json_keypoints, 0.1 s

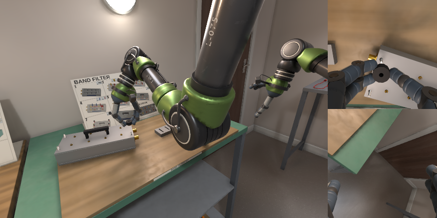R 394 -222 145, 67 -7 -74, 62 -48 62, 126, tips 0 -75 146, 12 74 147, -12 74 147. L 498 341 131, 0 0 -100, -14 99 0, 17, tips 0 18 146, 12 -16 147, -12 -16 146. Base. Camera -70 411 404, 86 -34 -38, -39 -92 -6
{"right": {"points": [313.4, -213.1, 233.8, 348.5, -186.5, 100.4, 439.8, -256.5, 190.4], "thumb": [0.0, -74.8, 145.6], "index": [11.5, 73.7, 146.7], "middle": [-11.5, 73.7, 146.7]}, "left": {"points": [498.7, 341.3, 250.8, 495.7, 359.5, 130.8, 500.9, 322.7, 130.8], "thumb": [0.0, 18.0, 145.7], "index": [11.5, -16.3, 146.6], "middle": [-11.5, -16.2, 145.7]}, "base": [0.0, 0.0, 0.000]}

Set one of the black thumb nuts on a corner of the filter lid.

{"right": {"points": [313.6, -213.0, 233.7, 348.7, -186.5, 100.2, 440.0, -256.4, 190.4], "index": [11.5, 73.6, 146.8], "middle": [-11.5, 73.6, 146.8]}, "left": {"points": [500.4, 342.8, 233.4, 497.8, 352.4, 113.3, 501.0, 330.0, 113.5], "thumb": [0.0, 8.7, 142.3], "index": [11.5, -7.9, 143.8], "middle": [-11.5, -10.4, 144.0]}}
